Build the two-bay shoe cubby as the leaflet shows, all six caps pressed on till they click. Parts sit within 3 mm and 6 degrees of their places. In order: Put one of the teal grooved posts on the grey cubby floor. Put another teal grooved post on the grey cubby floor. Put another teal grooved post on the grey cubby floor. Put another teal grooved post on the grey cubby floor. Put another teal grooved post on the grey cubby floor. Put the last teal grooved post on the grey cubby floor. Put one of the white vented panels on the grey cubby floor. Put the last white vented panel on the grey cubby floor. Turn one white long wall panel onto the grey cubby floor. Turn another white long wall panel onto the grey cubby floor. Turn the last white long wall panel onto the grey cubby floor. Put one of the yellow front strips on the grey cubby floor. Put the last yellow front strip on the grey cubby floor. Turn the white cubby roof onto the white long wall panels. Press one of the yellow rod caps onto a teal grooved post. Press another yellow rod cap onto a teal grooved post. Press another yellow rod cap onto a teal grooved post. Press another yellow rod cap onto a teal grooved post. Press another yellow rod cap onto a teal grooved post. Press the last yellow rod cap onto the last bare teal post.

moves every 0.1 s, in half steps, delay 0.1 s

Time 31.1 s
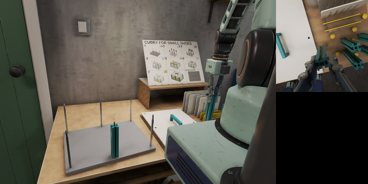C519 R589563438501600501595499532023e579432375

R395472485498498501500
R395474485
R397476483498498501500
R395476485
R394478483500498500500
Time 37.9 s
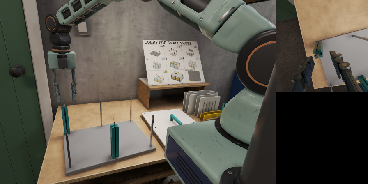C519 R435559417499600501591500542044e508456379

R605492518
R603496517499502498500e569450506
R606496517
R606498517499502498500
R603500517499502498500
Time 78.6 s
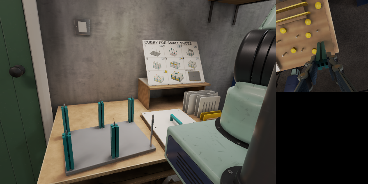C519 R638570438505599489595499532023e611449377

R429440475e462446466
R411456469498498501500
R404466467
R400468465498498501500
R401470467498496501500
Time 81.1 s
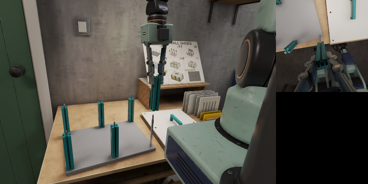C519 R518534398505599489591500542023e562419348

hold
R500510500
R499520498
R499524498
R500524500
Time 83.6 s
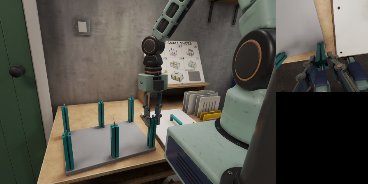C519 R518577398505599489591500543040e558435382

hold
hold
R500486500
R500462500
R504438505500502500500
R512420511500504500500
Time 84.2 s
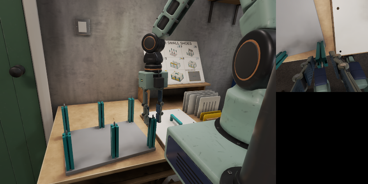C519 R518569398505599489591500542040e561431376

R531430526502510499474
R559460547502522499500
R574486563500530500500e539500497
R578496568502536499500e538506508
R572500560503536497500
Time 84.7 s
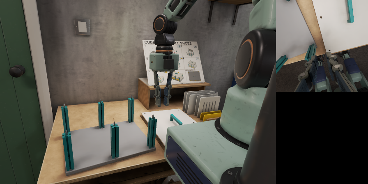C519 R532558409503599490597500525014e570427369

R565500555503536497500
R563502552503536497500
R562502551503536497500
R556502547503536497500
R555504548503536497500
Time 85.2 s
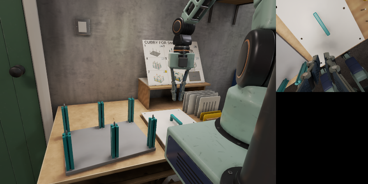C519 R549559424501600492600498491014e575429372

R555504548503536497500
R553504547504536499500
R554504544504536499500
R554506544503536497500
R553506547503536497500e521518519
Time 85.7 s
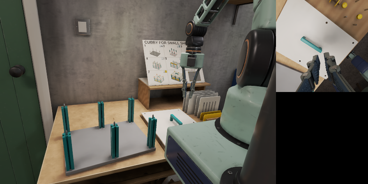C519 R566560438500600494589498454014e579433377

R553506547503536497500
R555506546503536497500
R555508548504536499500
R557510549504536499500
R562508551503536497500
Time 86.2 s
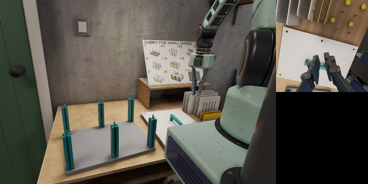C519 R580561449499600496571498429014e584439383

R564510554503536497500
R565512558503536497500
R571514559503536497500
R573516562505532496500e528548534
R568516555504526499500e528548531
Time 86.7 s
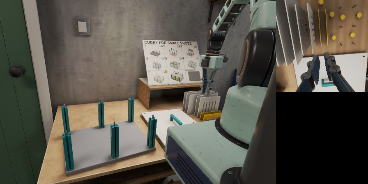C519 R600565466500600499540499408014e590451392

R551514544504518499500e517540525
R531510526503510497500
R513504510
hold
hold
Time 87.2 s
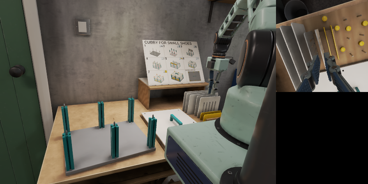C519 R608567473500600500532500405014e592457396

hold
R503512500
R503524500
R503532500
R501532502
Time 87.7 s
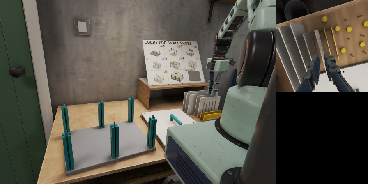C519 R608571473501600500532500405014e593459397

R500530500
R500526500
R500514500
hold
hold
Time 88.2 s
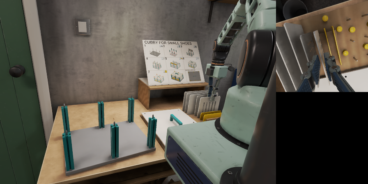C519 R608577473501600500532500405014e593461399

R500500500500502500486
hold
hold
hold
hold
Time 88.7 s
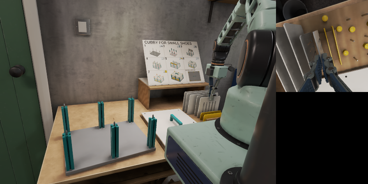C519 R608577473501600500531500405003e593461399

hold
R500496500
R498474501
R494450499
R475434492500498500500
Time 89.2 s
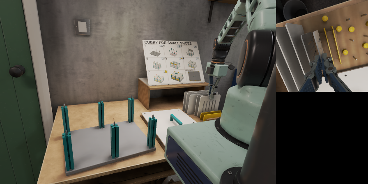C519 R607569472501600501531500405002e592459397

R451432483
R426444478
R409456473e463450471
R404466470498498501500
R405468469498498501500
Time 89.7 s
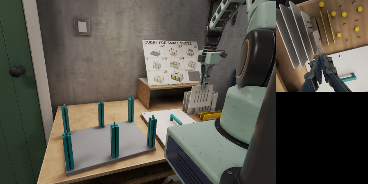C519 R588557466501600501532501405002e583445389

R401470470498498501500
R401470470
R400472468498498501500
R401472470
R400474468498496501500
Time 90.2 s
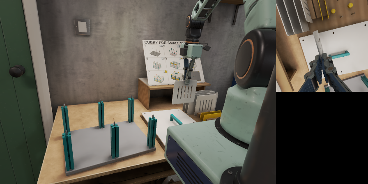C519 R560549458500600501534501406002e570436382

R401476470e468484480
R398476469500498500500e469486481
R400476468500498500500
R401476470500496500500
R400478468
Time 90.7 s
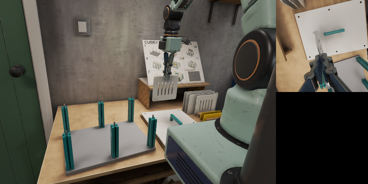C519 R530542449501600501537501407002e560432377

R401480470498498501500
R398480469498496501500
R399482471
R400482468
R401484470501498502500
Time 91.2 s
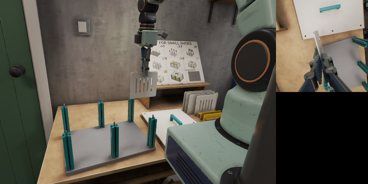C519 R502537441500600501538500408002e549431375

R398484469501496502500e465510505
R398486469
R398488469498498501500
R398488467498496501500
R400490468
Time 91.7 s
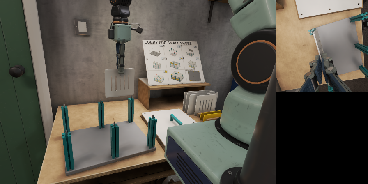C519 R477534433500600500541500409002e537435377

R398492469
R398496469501498502500
R401500470
R405504472e445538508
R423506478
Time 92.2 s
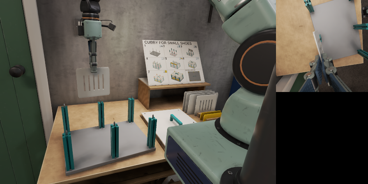C519 R450533425500600501542501409002e521444378

R449506485
R475502492
hold
R500500500
hold
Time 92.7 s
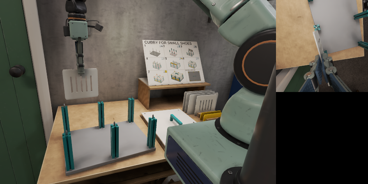C519 R443534423499600501542501409002e517448378

R499502498
R500510500
R503518503
R503522503
R500522503
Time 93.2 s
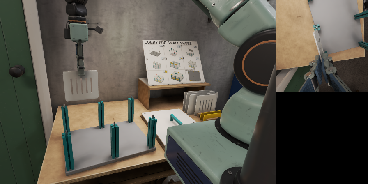C519 R443537423500600501542501409002e516448379

R500522500
R500522500
R500522500
R500526500
R500530500
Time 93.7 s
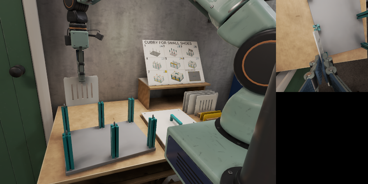C519 R443543424500600501542501409002e516450380

R500536500
R500550500
R500564500
R500572500
R500574500e488530517
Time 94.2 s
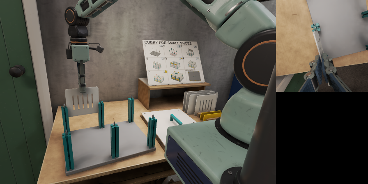C519 R443560424500600501542501409002e513455382

R500570500e491530518
R500564500
R502550499
R502536499
R500518500
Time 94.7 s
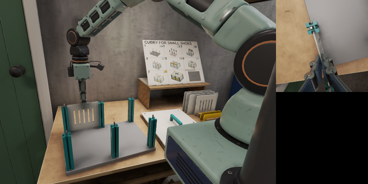C519 R443574424499600501542501409002e510462386

hold
R500502500
hold
R500502500500500500510
R500502500500500500508
hold
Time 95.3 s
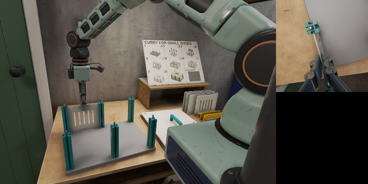C519 R443575423500600501542501409010e510462386

hold
R500496500
R500474500
R504452502
R525438508
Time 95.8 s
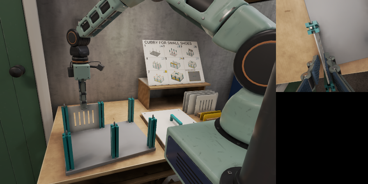C519 R443570424499600501542501409014e511459385

R551440518
R575456526
R592476531e563460508
R599488533499502498500e564466510
R601492536
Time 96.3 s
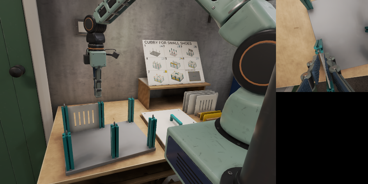C519 R463559430499600501542501409014e526447385

R600494535499502498500
R597496534
R600498535499502498500
R600498535500502500500
R601500536500502500500e555486504
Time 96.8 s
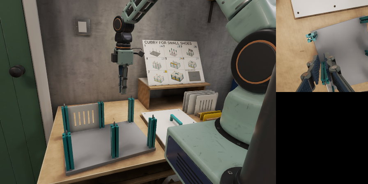C519 R494558441499600501540501408014e541441385

R599500536499504498500e553492508
R599502536
R597504534500502500500
R600504535502502499500
R600502535
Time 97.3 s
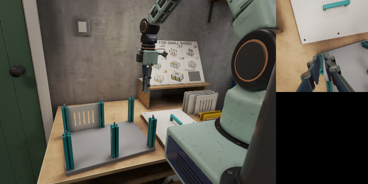C519 R518559449500600501538501408014e554439386

R600504535499504498500
R599506536e547508511
R597506534500502500500e550510511
R597506534500502500500e546512509
R600506535502504499500e543514512
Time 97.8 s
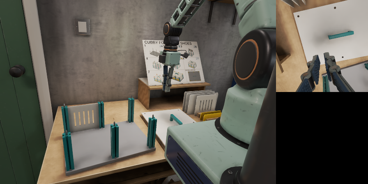C519 R546560458500600500536500407014e567441389

R599508536
R597510534500502500500
R600508535500502500500
R599508533
R600510535502502499500
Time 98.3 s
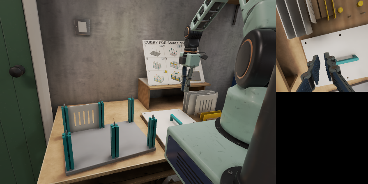C519 R573562468500600500534500406014e579447393

R599512536
R597512534500502500500e547540516
R596512533e547544516
R590514532502502499500e539544517
R571512527
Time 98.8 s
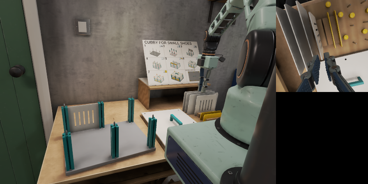C519 R601566477500600500532500405014e591458398

R551508518
R525504508
hold
hold
hold
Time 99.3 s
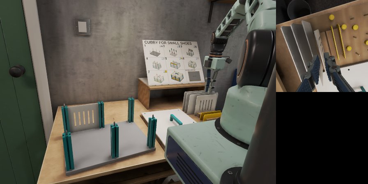C519 R606567479500600501532500405014e593462399

hold
R500512500500502500500
R500524500
R500532500
R501532502
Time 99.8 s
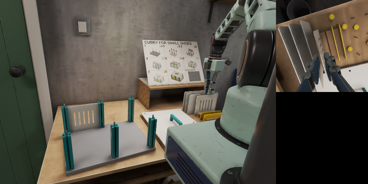C519 R606571479500600501531500405014e593464400

R500532500
R500526500
R498514501
hold
hold
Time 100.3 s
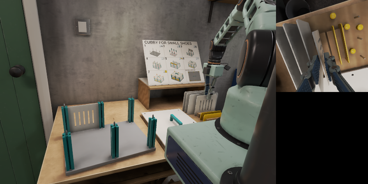C519 R606576479500600501531500405014e594467402

R500500500500500500486
hold
hold
hold
hold
hold
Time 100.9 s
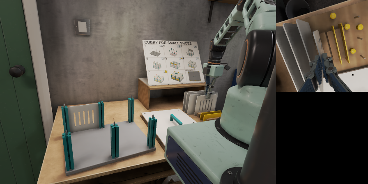C519 R606576479500600501531500405003e594467402

R500496500
R500476500
R496450498
R478432492
R455426485
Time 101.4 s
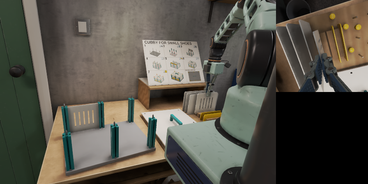C519 R605569479500600501531501405002e592461399

R431434479499498498500e470444473
R415446474
R409456471498498501500
R404458470498498501500
R404460470498498501500
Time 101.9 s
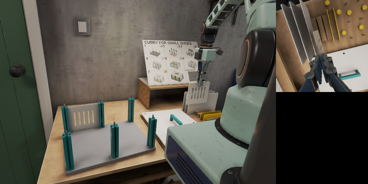C519 R585554472501600501533501405002e582446391

R404462470498496501500
R405464469e465470476
R402464468500498500500e465472476
R404468470500496500500
R404470470498496501500
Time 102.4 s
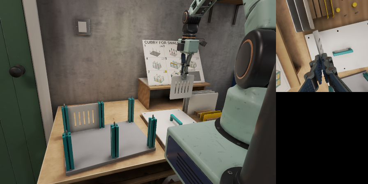C519 R555543463501600501536501407002e571437384

R401470470498496501500
R402472468
R404474467500496500500
R404476470
R398478469498496501500e469496494
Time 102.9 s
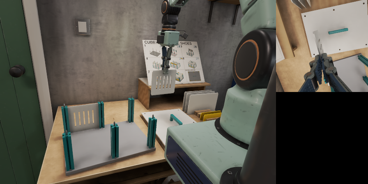C519 R531536456500600501538501408002e560433380

R398480469e469500497
R401484470498498501500e465502498
R398486467500496503500e462502497
R397490468e460506502
R400494468500498500500e458510506
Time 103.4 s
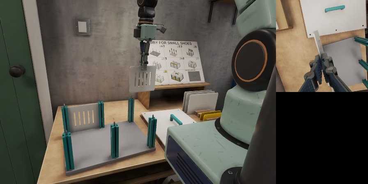C519 R503532447500600501541501409002e550434379

R402502468500498500500e455516508
R408508472e457518507
R428512478501498502500e465516508
R449512485
R474508490
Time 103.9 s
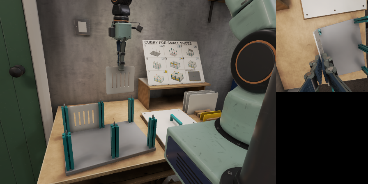C519 R479534440500600501542501409002e539438381

hold
R500498500
hold
hold
hold
R503510500
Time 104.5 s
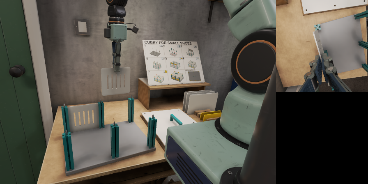C519 R478534440499600501542501409002e539438381

R504520499
R502526499
R502526499
R500524500
R500526500
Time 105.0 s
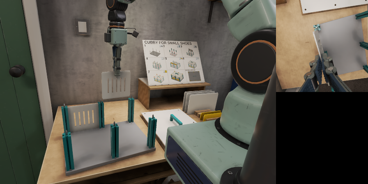C519 R478539439499600501543501410002e538440383

R500530500
R500534500
R500544500
R500558500
R500574500
